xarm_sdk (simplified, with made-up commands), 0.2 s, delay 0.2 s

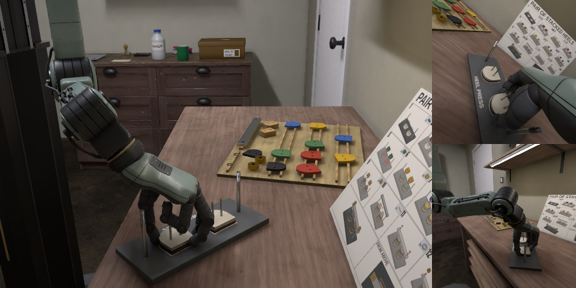R 475 -315 33, 0 0 -100, 97 22 0, 54, tips 20 18 149, 31 92 150, 8 90 150, -13 52 68. Base. Camera 737 -925 452, -27 90 -35, 96 28 -2
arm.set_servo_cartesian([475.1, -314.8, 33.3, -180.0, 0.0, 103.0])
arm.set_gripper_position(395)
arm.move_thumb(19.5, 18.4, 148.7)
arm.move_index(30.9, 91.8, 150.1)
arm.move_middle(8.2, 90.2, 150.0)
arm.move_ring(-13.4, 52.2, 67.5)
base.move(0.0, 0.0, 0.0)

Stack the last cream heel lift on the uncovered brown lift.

arm.set_servo_cartesian([474.6, -314.5, 33.2, -180.0, 0.1, 103.0])
arm.set_gripper_position(408)
arm.move_thumb(19.5, 17.5, 148.7)
arm.move_index(31.0, 92.9, 150.2)
arm.move_middle(8.2, 91.4, 150.2)
arm.move_ring(-13.4, 52.3, 67.6)
